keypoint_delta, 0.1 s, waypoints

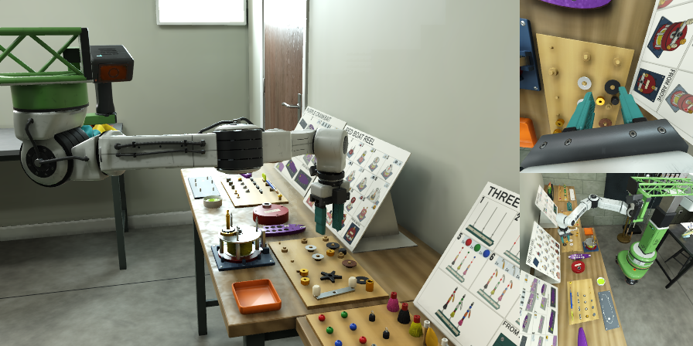R 177 491 1211, -1 100 0, 84 1 54, 45. Base. Camera 564, 0 27 96, 100 1 0

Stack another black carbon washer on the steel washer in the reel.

R513516502500501503504499497 B500500500
